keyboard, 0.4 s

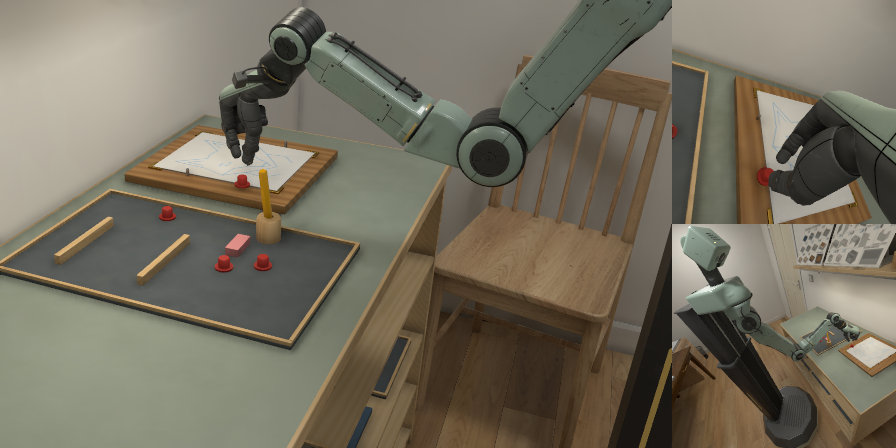R -134 524 1278, 0 100 0, -62 0 78, 3, tips 19 41 148, 21 72 150, 8 54 76, -14 51 68. Camera 616, 3 46 89, 100 -6 0

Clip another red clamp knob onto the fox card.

> r48 s95 q20 z14 thumb 0 -8 0 index -1 8 0 middle 0 -1 10 ring 0 -2 10
